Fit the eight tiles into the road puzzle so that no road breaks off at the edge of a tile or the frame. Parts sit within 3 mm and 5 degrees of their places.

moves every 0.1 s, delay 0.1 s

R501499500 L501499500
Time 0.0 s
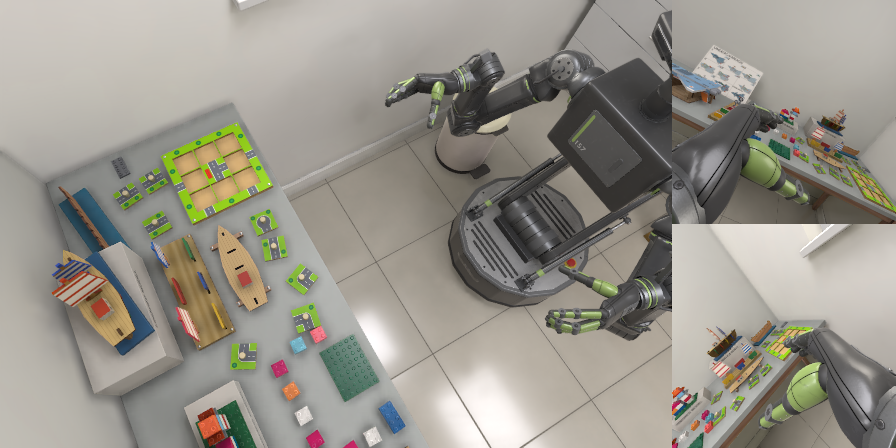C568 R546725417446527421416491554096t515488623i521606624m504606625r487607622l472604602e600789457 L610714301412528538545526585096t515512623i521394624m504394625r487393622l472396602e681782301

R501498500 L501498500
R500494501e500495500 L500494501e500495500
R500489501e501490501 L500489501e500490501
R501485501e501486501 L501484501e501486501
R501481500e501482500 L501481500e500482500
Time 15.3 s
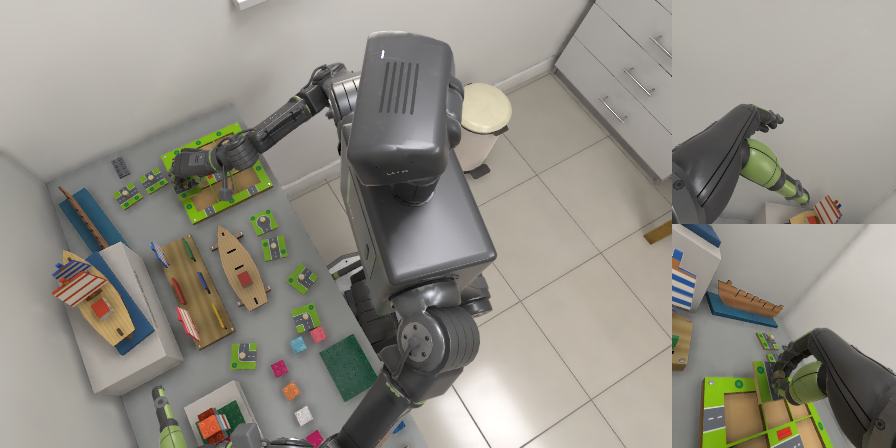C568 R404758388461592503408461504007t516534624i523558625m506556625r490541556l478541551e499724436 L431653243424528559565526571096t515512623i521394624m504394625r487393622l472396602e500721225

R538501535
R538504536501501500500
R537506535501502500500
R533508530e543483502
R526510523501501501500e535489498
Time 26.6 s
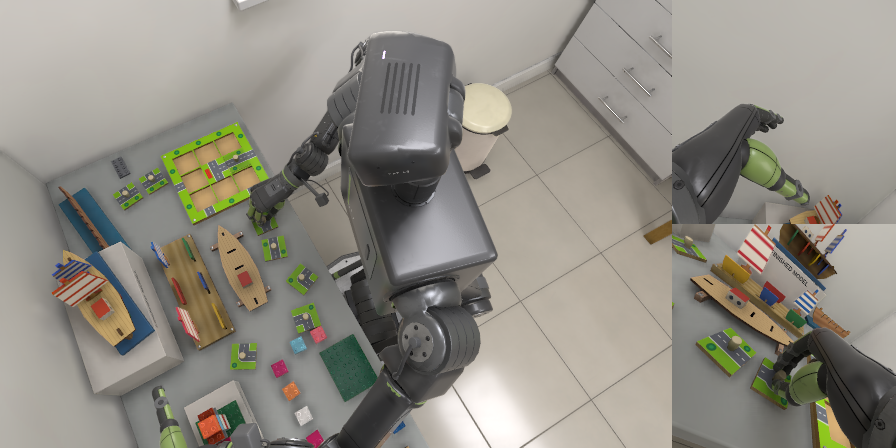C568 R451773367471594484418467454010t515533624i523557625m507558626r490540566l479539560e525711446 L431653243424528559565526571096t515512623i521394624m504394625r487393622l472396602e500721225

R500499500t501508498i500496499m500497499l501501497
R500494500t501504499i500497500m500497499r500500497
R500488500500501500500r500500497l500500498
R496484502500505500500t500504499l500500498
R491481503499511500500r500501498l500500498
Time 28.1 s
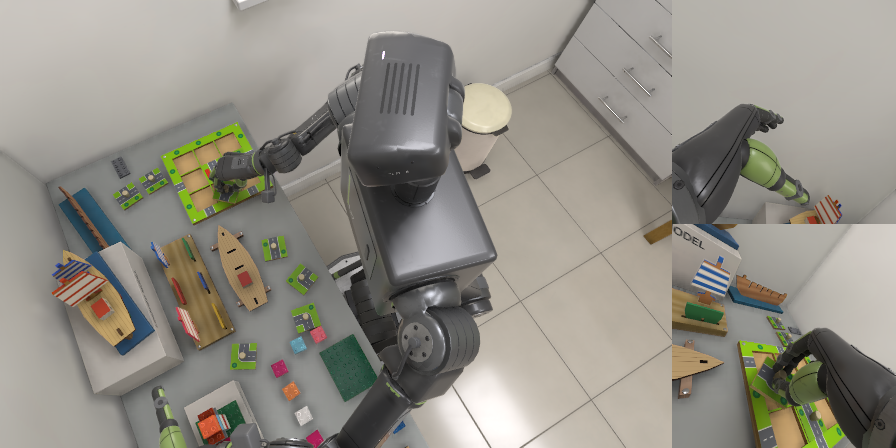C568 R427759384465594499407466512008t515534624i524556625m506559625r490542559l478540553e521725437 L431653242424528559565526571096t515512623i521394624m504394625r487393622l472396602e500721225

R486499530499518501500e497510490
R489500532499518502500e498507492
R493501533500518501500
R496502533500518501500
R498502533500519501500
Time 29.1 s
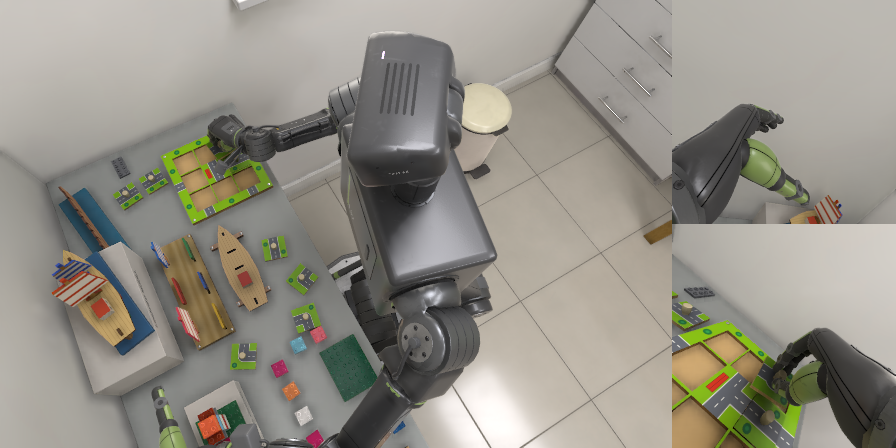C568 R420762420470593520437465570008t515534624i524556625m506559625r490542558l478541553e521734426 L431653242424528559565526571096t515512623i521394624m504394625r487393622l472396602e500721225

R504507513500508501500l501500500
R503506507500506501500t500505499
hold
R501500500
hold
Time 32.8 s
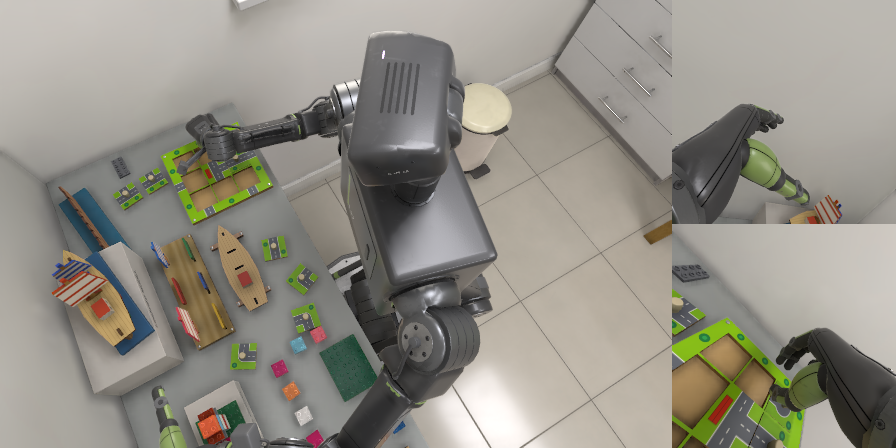C568 R407763418495597525435478573029t515525624i524569625m506569626r490540563l478540556e495737420 L431653243424528559565526572096t515512623i521394624m504394625r487393622l472396602e500721225

R456498475500491484500
R457499475497491485500r500501501e447483474
R458501476494492486500l500500501
R459502479492493487500
R466505482491494489500
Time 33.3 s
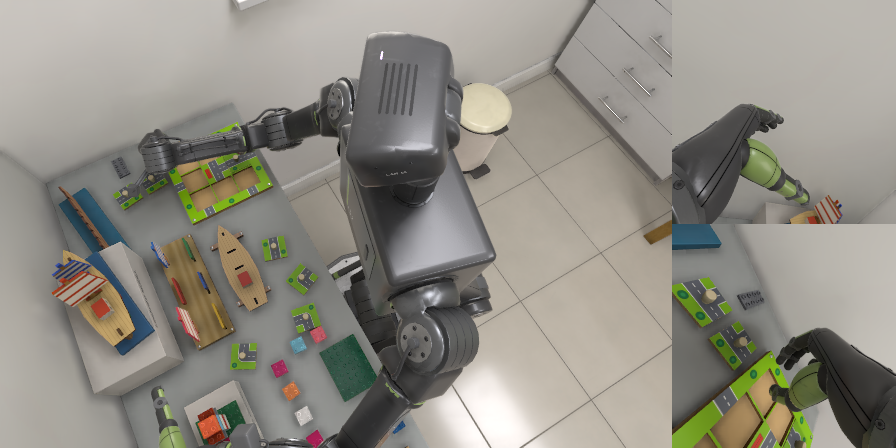C568 R383763405519595525421500561029t515525624i524569625m506569626r490540566l478540559e465730405 L431653242424528559565526572096t515512623i521394624m504394625r487393622l472396602e500721225

R474506486492495492500l501499501
R485507491494496496500
R493506496495498499500
R498504499497499500500
R500501500499500500500
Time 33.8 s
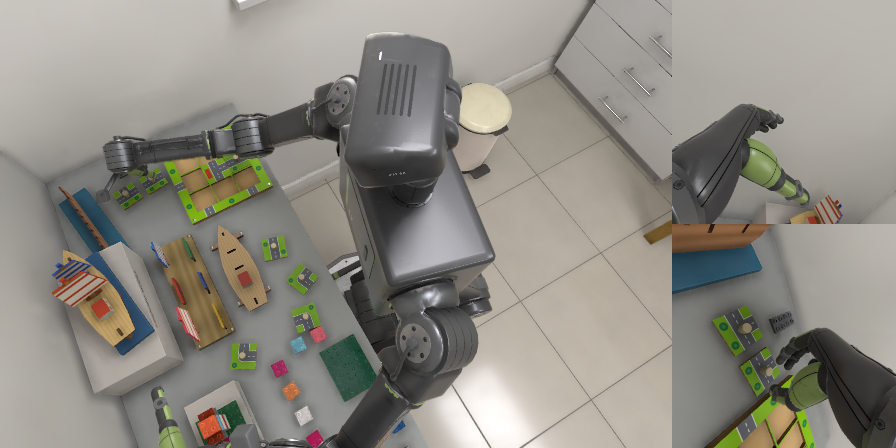C568 R371766398531594515417519553029t515525624i524569625m506569626r490540566l479539560e452721396 L431653242424528559565526572096t515512623i521394624m504394625r487393622l472396602e500721225

hold
hold
R500505499t500505500i500495500m500495500
R500511499
R500511499i500495500m500494500
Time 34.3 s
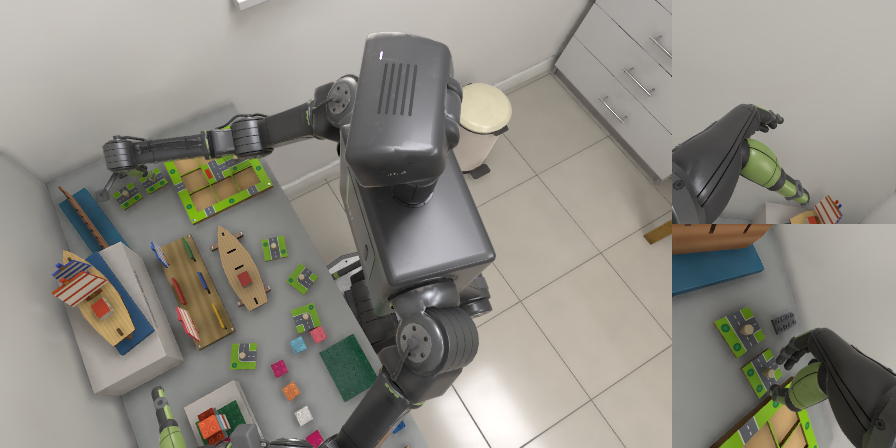C568 R371768398531594514417519553027t515526624i524568625m506568626r490540566l479539560e452721395 L431653242424528559565526572096t515512623i521394624m504394625r487393622l472396602e500721225

R500508500t500504500i500495500m500494500
R501505500i500495500m500494500
R501503500t500504500i500495500m500494500
R501502500t500504500i500495500m500494500
Rt500504500i500495500m500494500
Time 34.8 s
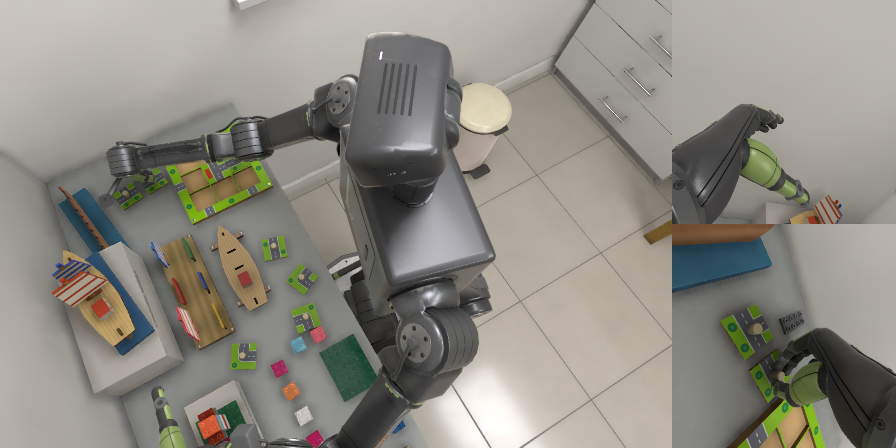C568 R370773397531594514417519553012t515532624i524560626m506558626r490540566l479539560e452721394 L431653242424528559565526571096t515512623i521394624m504394625r487393622l472396602e500721225

R501500500t500499500i500494500m500500499
Rt500503499i500498499m500497498
Rt500508498i499498499m500496498r500500499l500500499
Rt501510498r500500497l500500497
R502498500
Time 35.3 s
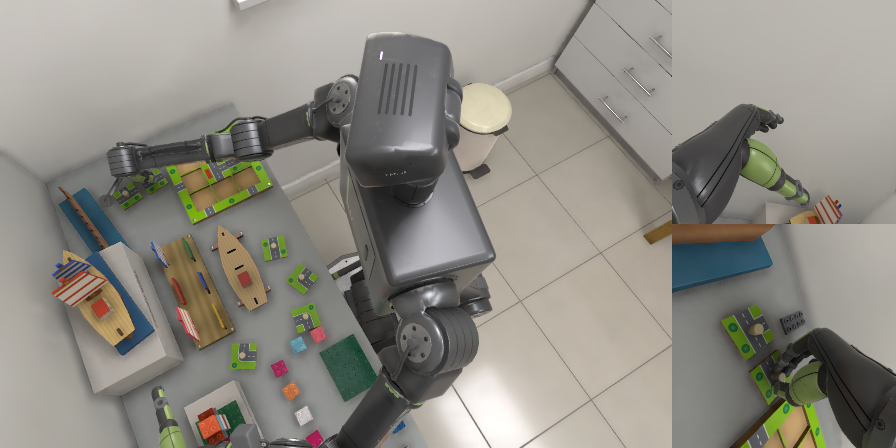C568 R370773397531594514417519553009t515532625i524556625m506556625r490540566l479539560e452721394 L431653242424528559565526571096t515512623i521394624m504394625r487393622l472396602e500721225

R502494501r500500497l501500497
R502490501500499500500t500507498r500500497l501501498
R502489501500494500500i499497499m499495498l500501498
R502490501500489500500
R503490501499485499500r500501498l500501498
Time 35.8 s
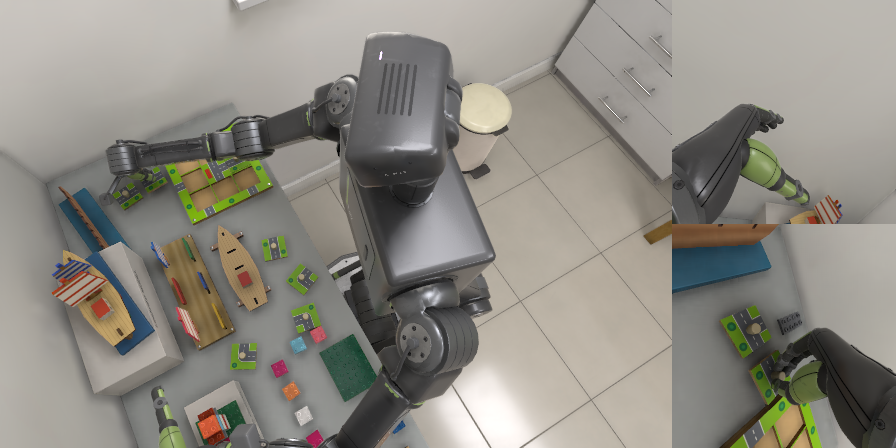C568 R371770397530594515415519549008t516533625i524557626m506556626r490540561l479540555e452722395 L431653242424528559565526571096t515512623i521394624m504394625r487393622l472396602e500721225

R505490501499483499500
R506491502500482500500
R507492502500481500500
R508492503499481499500
R509493504499482499500
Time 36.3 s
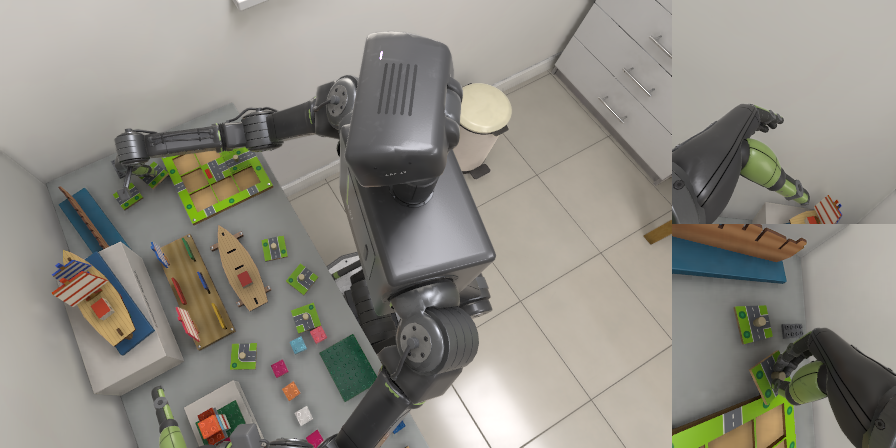C568 R373766398525594524404520520008t516533625i523557626m506556626r490541559l479541553e458724403 L431653242424528559565526571096t515512623i521394624m504394625r487393622l472396602e500721225

R509494504500482499500
R509494505500481499500
R510494505500481499500
R510496504499482500500
R510496504499482500500
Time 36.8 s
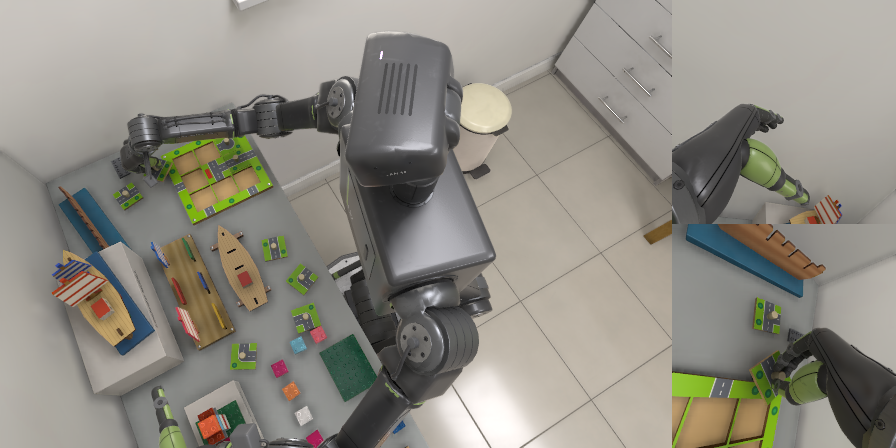C568 R377763401516594531403522486008t516533625i523557626m506556626r490541559l479541553e463725413 L431653242424528559565526571096t515512623i521394624m504394625r487393622l472396602e500721225

R510496505500481499500
R510496505500481499500
R511497505500482499500t499507498m500496498r499501499
R511497505500482500500
R511497505500481499500
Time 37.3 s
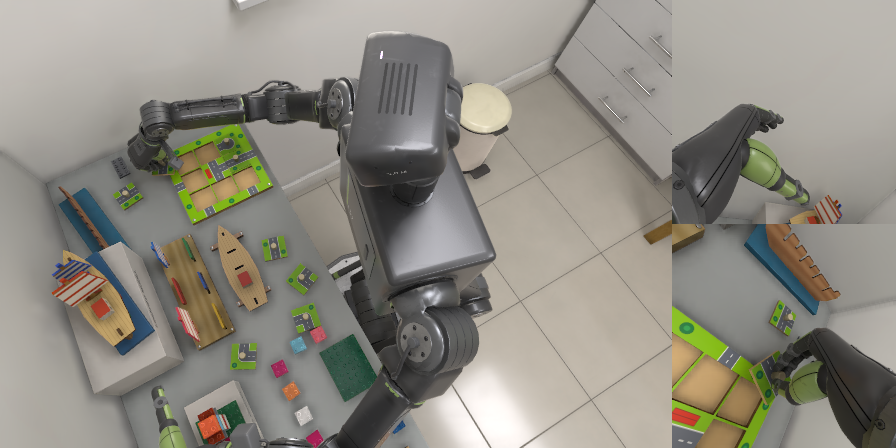C568 R381761404505593535414522454008t515534625i523557626m506556626r490541559l479541553e469723422 L431653243424528559565526571096t515512623i521394624m504394625r487393622l472396602e500721225

R510497505500482499500
R510497505500482499500
R511498506500482499500
R511498506500481500500
R511498505500481500500
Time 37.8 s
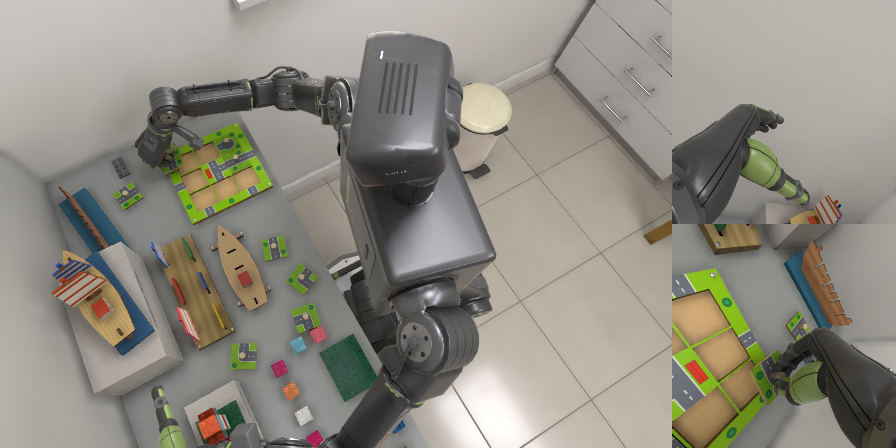C568 R386761407494593536436524427008t515534625i523557626m506556626r490542559l479541553e474720430 L431653243424528559565526571096t515512623i521394624m504394625r487393622l472396602e500721225

R511498506500482499500
R510499506500482499500
R510499506500481499500
R511499505500481500500
R511499505500482500500
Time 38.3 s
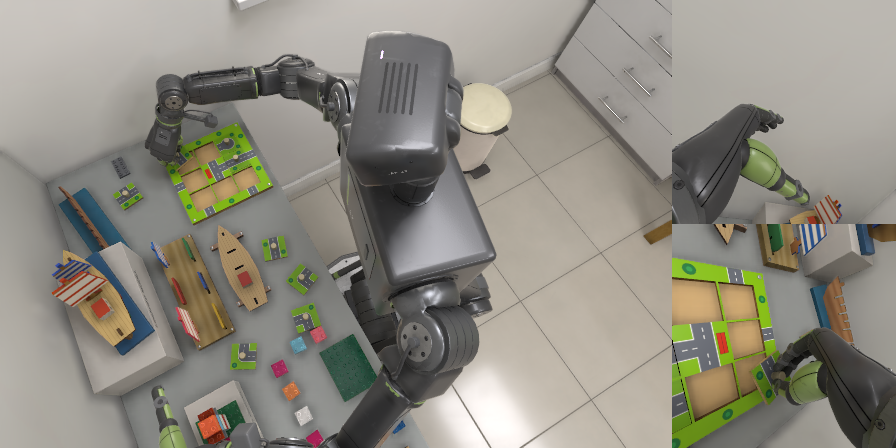C568 R391761409482593532465524409008t515534625i523557626m506556626r490542559l479541553e477716435 L431653243424528559565526571096t515512623i521394624m504394625r487393622l472396602e500721225

R511499506501482500500
R510499506501481499500
R510500506500481499500
R510499506500481500500
R511500506500482500500
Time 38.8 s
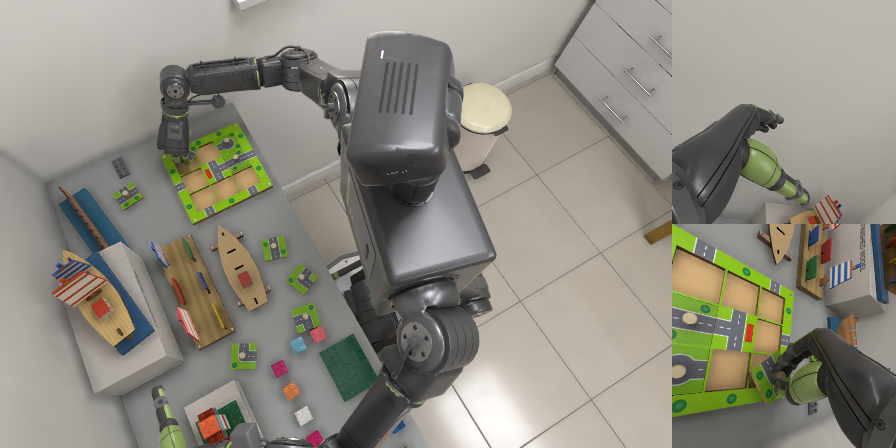C568 R396761412473593524499525403008t515534625i523557626m506556626r490542559l479541553e479713439 L431653243424528559565526571096t515512623i521394624m504394625r487393622l472396602e500721225

R511500506501482500500
R510500506501481500500
R510500506501481499500
R510501506500482499500
R509501506500482500500
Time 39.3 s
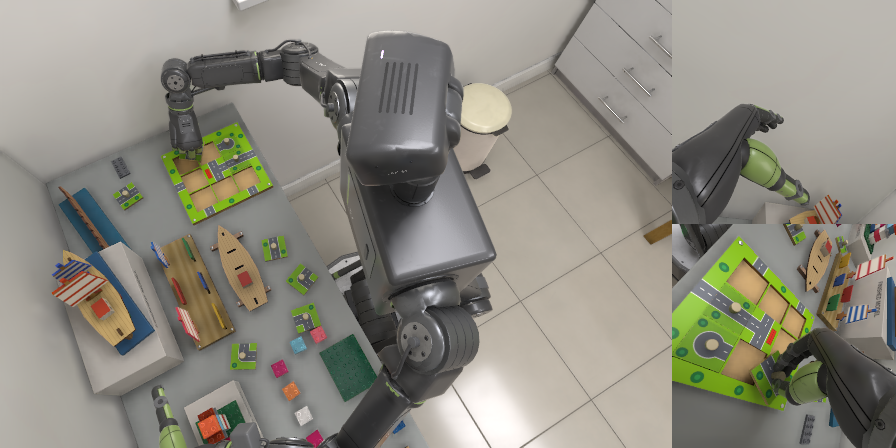C568 R401762415466593514532526409008t515534625i523557626m506556626r490542559l479541553e479710441 L431653243424528559565526571096t515512623i521394624m504394625r487393622l472396602e500721225

R509501506500481500500
R509501506501481500500
R509502506501482500500
R509503505501483500500
R507504504500484500500
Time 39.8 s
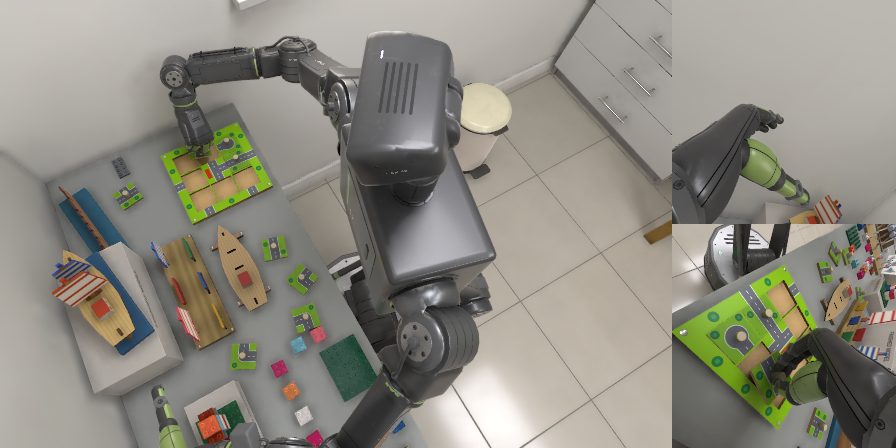C568 R405763419463593502561527426008t515534625i523557626m506556626r490542559l479541553e478708441 L431653243424528559565526571096t515512623i521394624m504394625r487393622l472396602e500721225

R505503503500487500500
R503502501500491500500
R502501500501495500500
hold
R502499499500499500500
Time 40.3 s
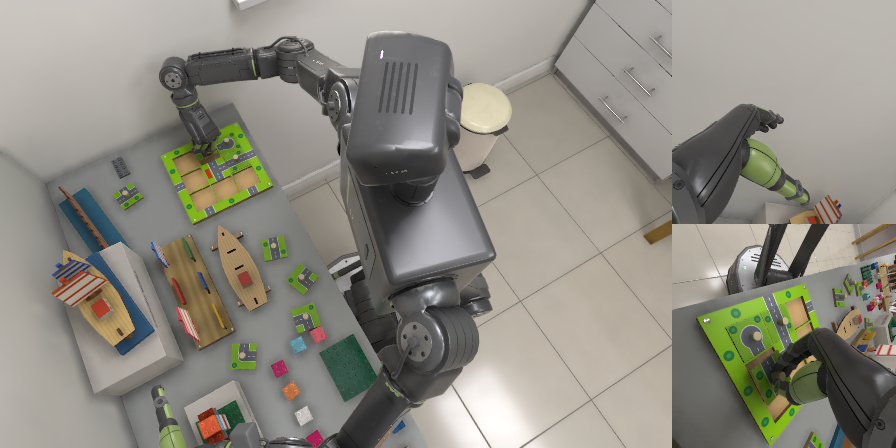C568 R407765420463593495576527440008t515534625i523557626m506556626r490542559l479541553e477708441 L431653243424528559565526571096t515512623i521394624m504394625r487393622l472396602e500721225

hold
hold
R502504500496500502500
R503509500493499503500t498506498
R503508500495499503500
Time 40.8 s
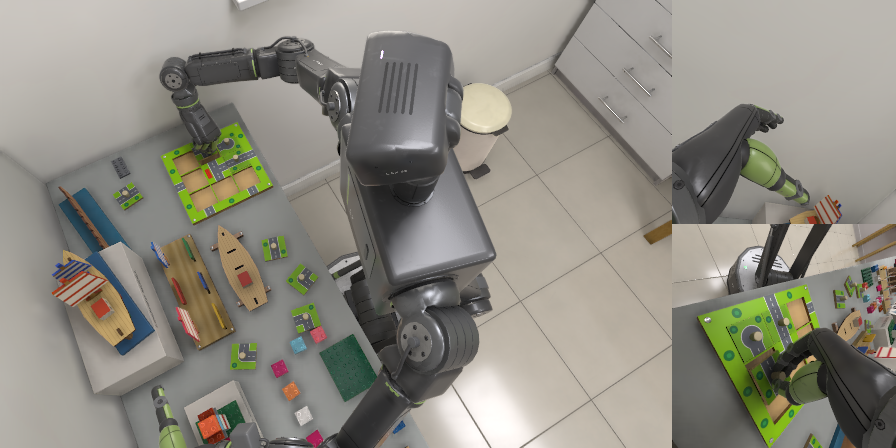C568 R407766420462592492576526441008t515534625i523557626m506556626r490542559l479541553e478708441 L431653243424528559565526571096t515512623i521394624m504394625r487393622l472396602e500721225

R503505500498500501500
R504502499
R506501498499500497500
R502503499498500492500t501507498i500498499
R498505500497500488500
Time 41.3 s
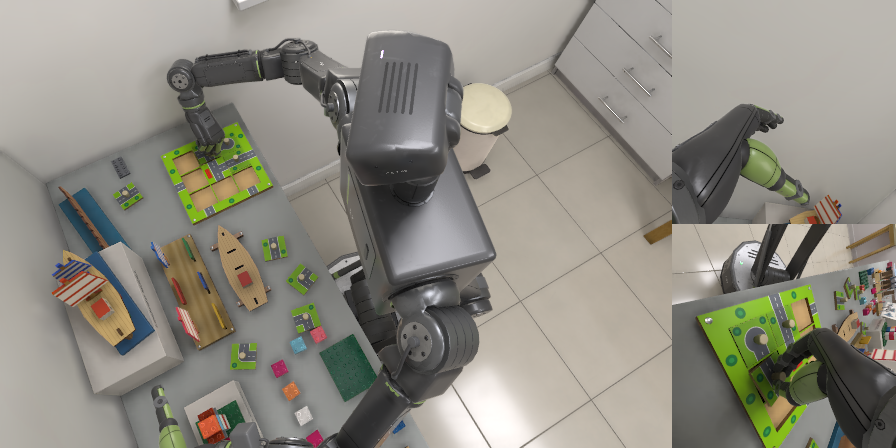C568 R409770419461591487576524440008t514533624i523555625m506556626r490542559l479541553e479710441 L431653243424528559565526571096t515512623i521394624m504394625r487393622l472396602e500721225

R497503500498500491500t501509497l500500499
R498501500t500510497i500498499r500501499
Rm500495498r500501498l500500498
R501499500l500501499
Rt500509498l500501499
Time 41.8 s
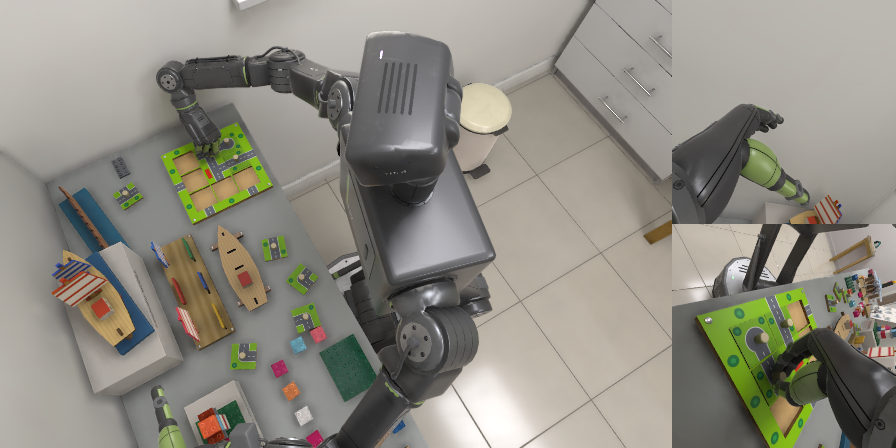C568 R408772419473595484578512439007t514534624i524555625m506556626r490542558l478541552e472711436 L431653243424528559565526571096t515512623i521394624m504394625r487393622l472396602e500721225

Rt500506499i500499500m500496499
Rt500505499m500497499
Rt500502500m500499500
R500499500t500499500i500501500m500501500
R500498500t500497500i500503500m500503500
R501497500t500495499i500505499m500505499
R501490500t500490500i500513500m500513499r500500502l500499501
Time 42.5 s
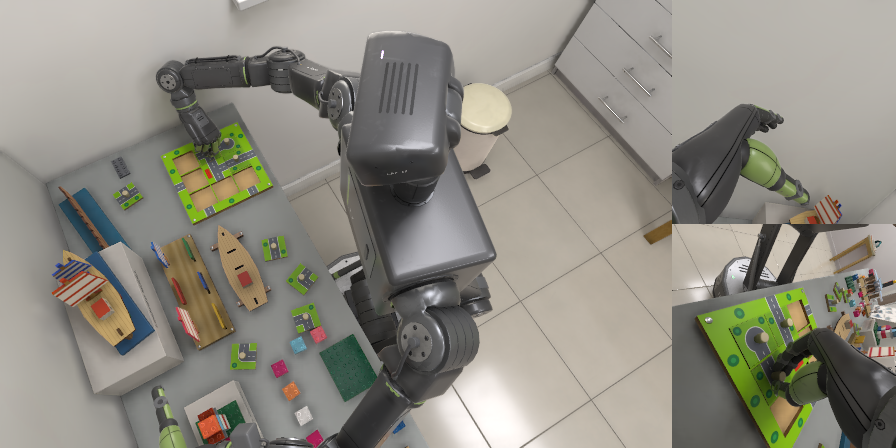C568 R408771419472595484578513439012t515531625i524557625m506559626r490543557l478542551e472711436 L431653243424528559565526571096t515512623i521394624m504394625r487393622l472396602e500721225

R502482498t500494500i500511500m500510499r500498506l501497503
R508478490499499500500i500507501r500498506l501498506
R516479480m500501500r500499502
R524483469499499499500r500500502l500500503
R529487461499498499500r500500502l500500502
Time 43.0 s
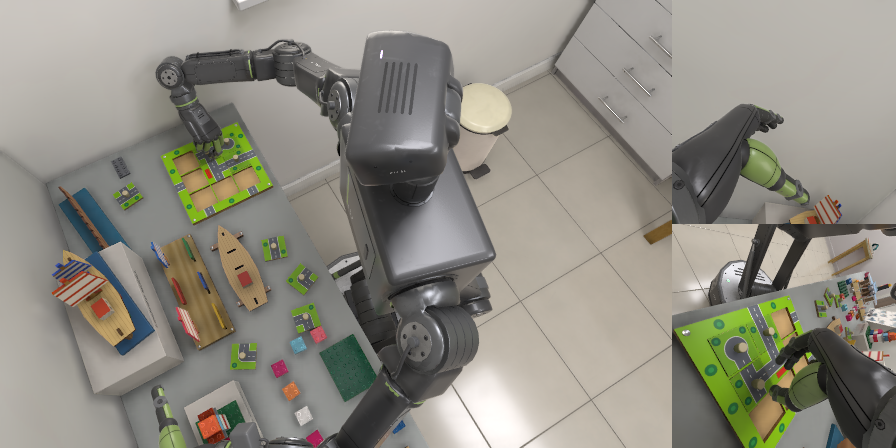C568 R412762414473595484579512440030t514524624i524569626m506569625r490541562l478540557e475709439 L431653243424528559565526571096t515512623i521394624m504394625r487393622l472396602e500721225

R532490459498498499500
R532491459r500500502l501500502
R532493458498499499500r500500502
R532495458498498499500
R532496458498498499500
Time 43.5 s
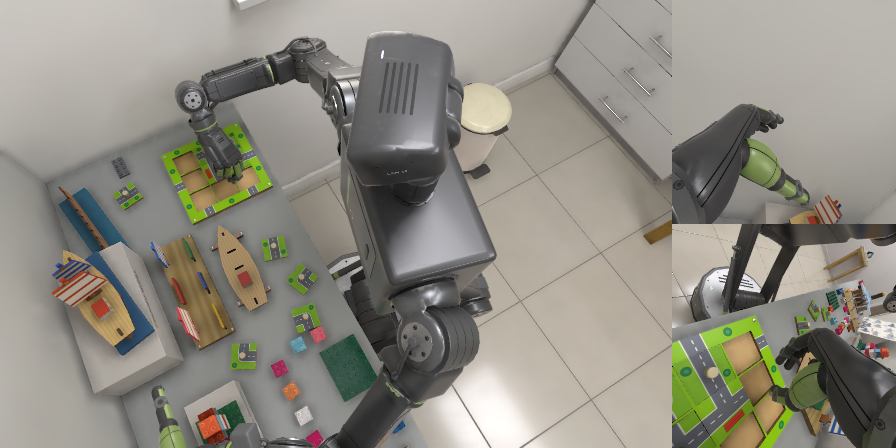C568 R429758391475595481581510442030t515524624i524569626m506569625r490541565l479539560e485710443 L431653243424528559565526571096t515512623i521394624m504394625r487393622l472396602e500721225

R532497458498498499500
R532498459498498498500
R533498458
R532499458498499499500
R532500458498498499500
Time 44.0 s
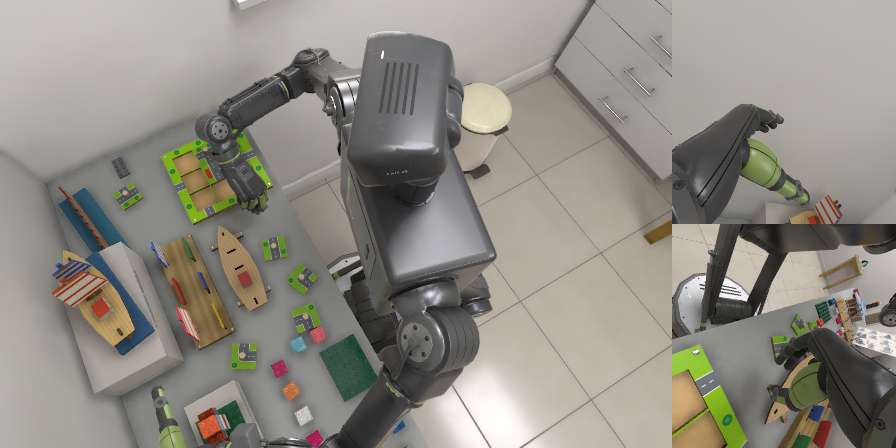C568 R446757368477595478583507444030t515524624i524569626m506569625r490541566l479539560e488716440 L431653243424528559565526571096t515512623i521394624m504394625r487393622l472396602e500721225

R532500459498498499500
R532501459498498499500
R532503458498498498500
R532504458
R532506459499499499500
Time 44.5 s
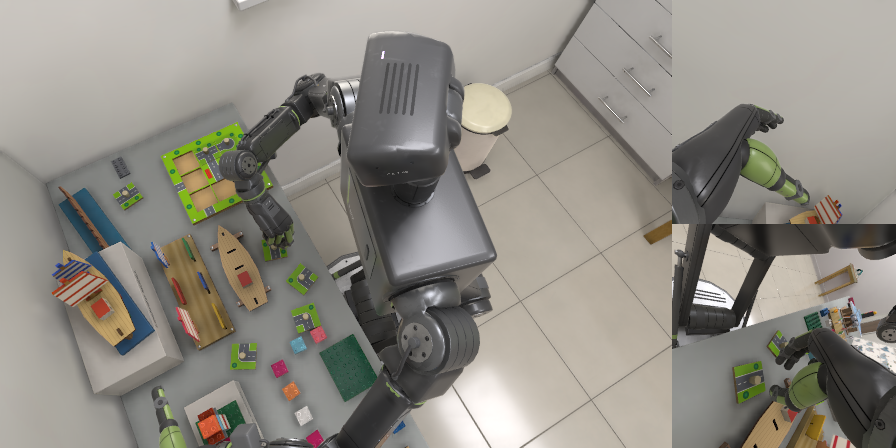C568 R463759345481595474585503447030t515524624i524569626m506569625r490541566l479539560e488727430 L431653242424528559565526572096t515512623i521394624m504394625r487393622l472396602e500721225

R531509461499498499500
R526511468498498499500e508520473
R520512476
R513511486499499499500
R506509493
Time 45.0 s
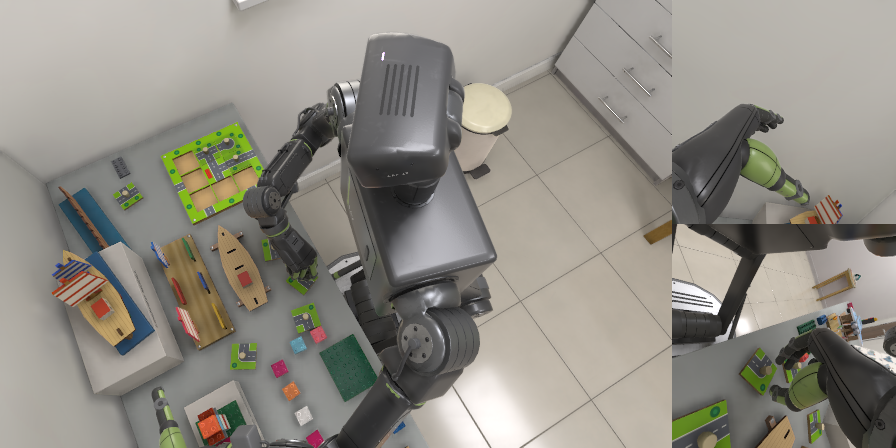C568 R476764328483595472586501449030t515524624i524569626m506569625r490541566l479539560e490738416 L431653242424528559565526572096t515512623i521394624m504394625r487393622l472396602e500721225

R503506498
hold
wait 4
R500499501
hold
hold
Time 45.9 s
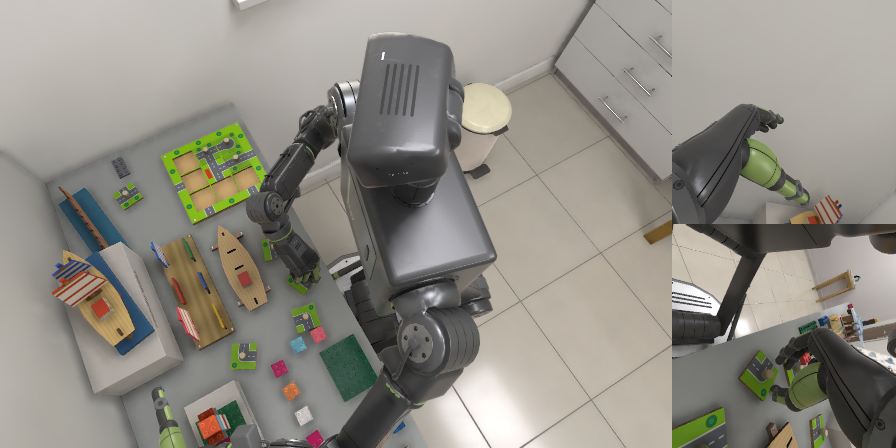C568 R477767327483594472586500449030t515524624i524569626m506569625r490541566l479539560e491739415 L431653242424528559565526572096t515512623i521394624m504394625r487393622l472396602e500721225

hold
R501507501t500505500i500494500m500495500
R502513501
R503513501t500505500i500494500m500495500
R502509501t500505500i499494500m500495500
R501505501t500504500i500494500m500495500
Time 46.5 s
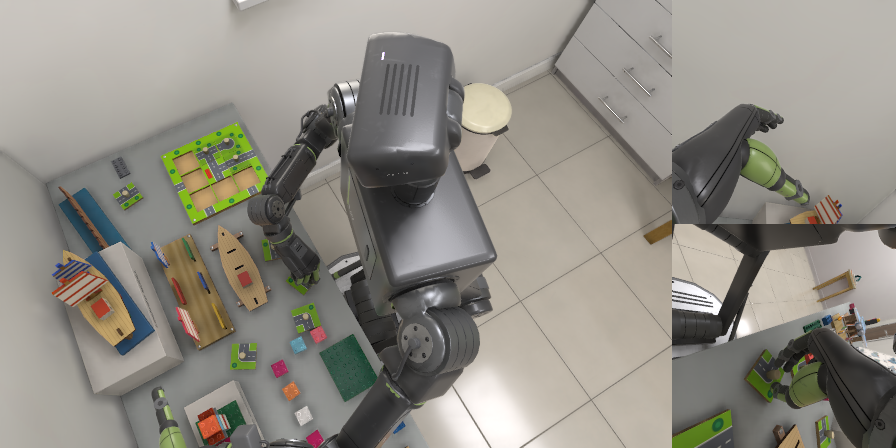C568 R477771327483595472586500449020t515529624i524563626m506564625r490541566l479539560e493739416 L431653242424528559565526572096t515512623i521394624m504394625r487393622l472396602e500721225

R501503501t500505500i500494500m500495500
R501502501t500505500i500493500m500495500
R501502500t500505500i500493500m500495500
Rt501503499i499497499m500499499
Rt501507497i498497498m500498498r500500499l500500499
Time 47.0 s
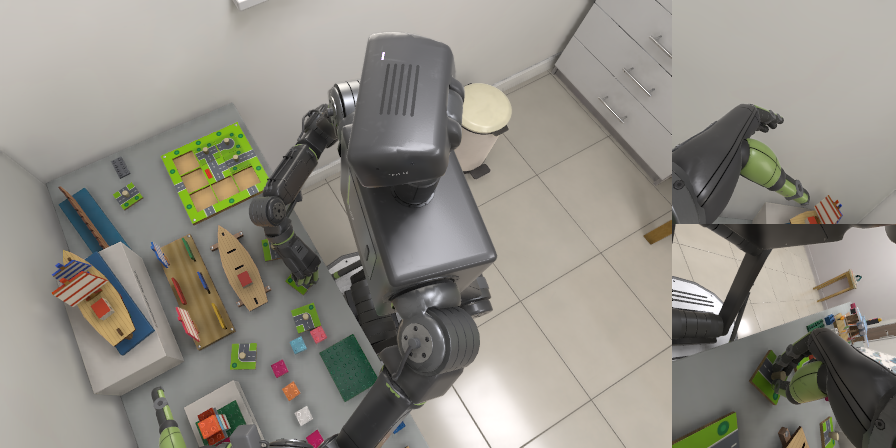C568 R477773327483594472586500449008t514534625i525555627m506558626r490541566l479539560e494739416 L431653242424528559565526572096t515512623i521394624m504394625r487393622l472396602e500721225

Rt502510496i498497497m500497497r500500497l500500497
Rt502510497i500499498m500497499
R500498501t502508498m500498499r500500497l501500497
R501493500t502507498r500500497l501500498
R500488500500501500500i499497499l500500498
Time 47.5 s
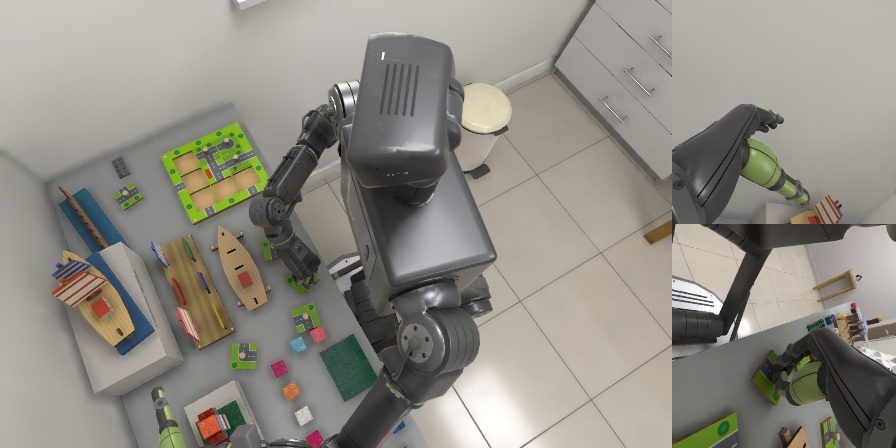C568 R477773327483595472586500449007t515535624i524555626m506559625r490541563l479539557e493739416 L431653242424528559565526572096t515512623i521394624m504394625r487393622l472396602e500721225

R497484502500506500500r500500497l500500498
R492481505500511500500
R486482508499515500500t500506499i499496499m500496499r500501498l500501498e506496508
R480484512499518500500e507495511
R476486515499519500500l500501499e507494513
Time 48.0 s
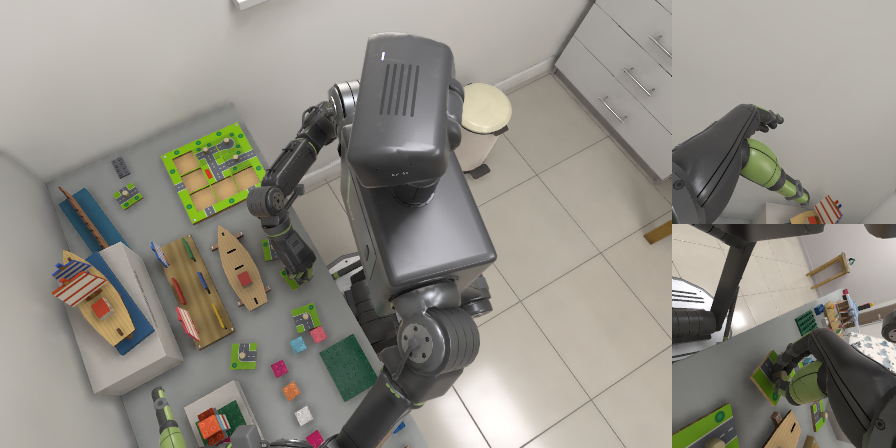C568 R474765329480594474578500437007t515535624i524556626m506559625r490541559l479540554e494738418 L431653242424528559565526572096t515512623i521394624m504394625r487393622l472396602e500721225

R475489516499519500500t500507498r500501499l500501499
R475491517499519500500
R476493518499519500500i499496498
R477494520499518500500
R478495521499518501500t501508498r500501499
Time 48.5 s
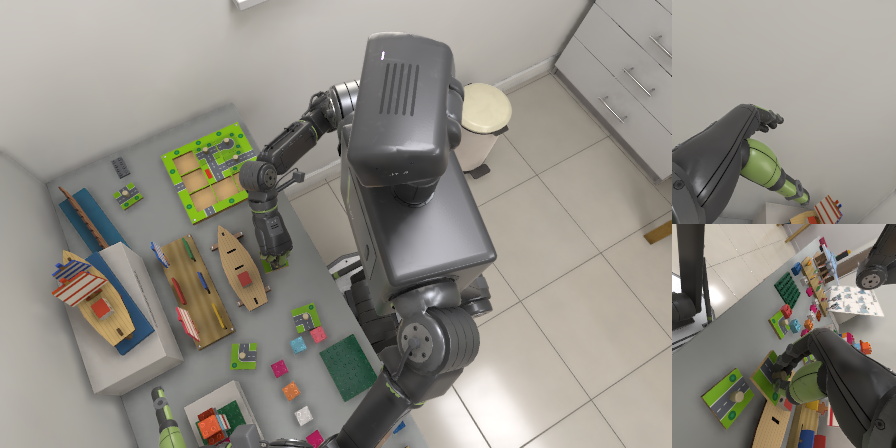C568 R460760338472594481551498414007t515535624i524555626m507559626r490542558l478541552e498734425 L431653242424528559565526571096t515512623i521394624m504394625r487393622l472396602e500721225

R479496522500519501500m499496498e516495509
R480497523500519500500l500500499e517496507
R482497524499519500500t501508497e517495508
R483498526499519501500r499500499e518495508
R484499527500519501500e520496506
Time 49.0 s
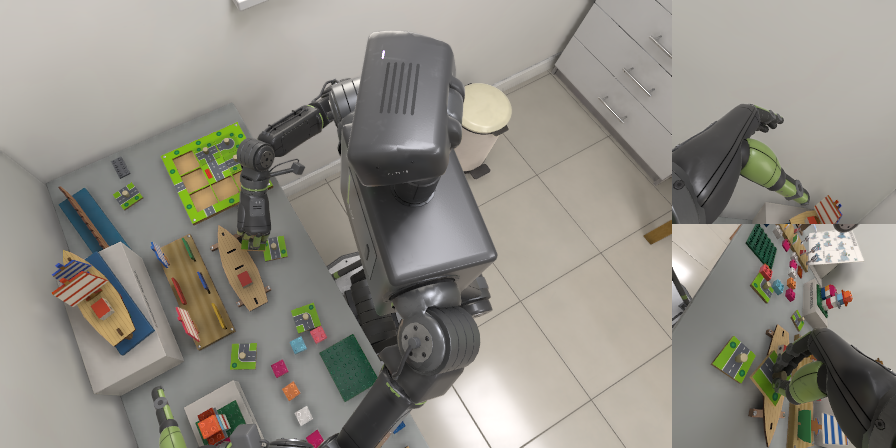C568 R448758350468594490518496402007t515535624i524555625m506558625r490543557l478541551e506730431 L431653242424528559565526571096t515512623i521394624m504394625r487393622l472396602e500721225

R486499527500519501500e520497504
R488500528499519501500e522497503
R489501529499519501500e523498500
R491501529500518501500e524499497
R493501530500518501500e524500495
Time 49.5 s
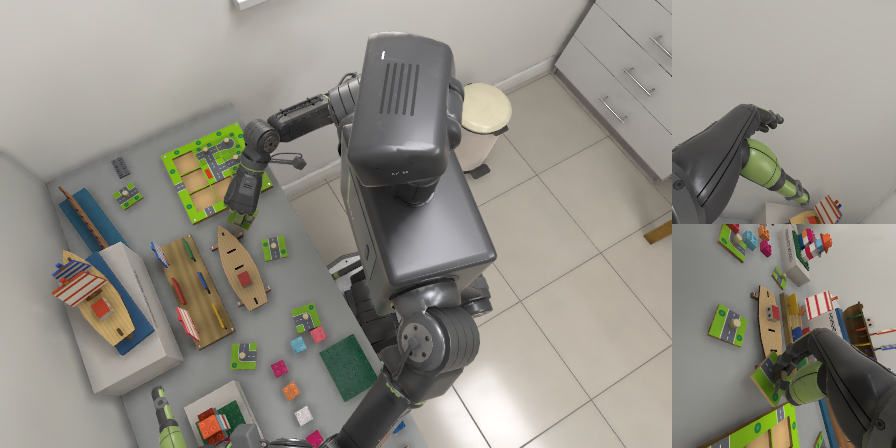C568 R440758366465594501482494402006t515535624i524555625m506558625r489543556l478541551e517729433 L431653242424528559565526571096t515512623i521394624m504394625r487393622l472396602e500721225

R494502530500519501500
R496503530500519501500t499507498i499497499m500495498
R497503531500519501500
R499504531500519501500
R500506530500519501500
